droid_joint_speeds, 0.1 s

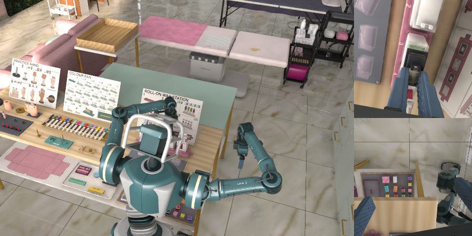R joints 142 71 -124 111 -71 100 -66, 377 -359 241, 0 -2 -100, -97 -23 0, 110. L joints 100 21 -96 72 -79 90 -39, 546 93 162, 0 -3 -100, 100 0 0, 13. Torso joints 341. Base. Camera -857 -373 1466, 74 23 -63, 32 -95 4

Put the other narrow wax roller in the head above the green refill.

[0.00, 0.00, 0.00, 0.00, 0.00, 0.00, 0.00, 0.00, 0.00, 0.00, 0.00, 0.00, 0.00, 0.00, 0.00, 0.90, 0.000, 0.000, 0.000, 0.00]
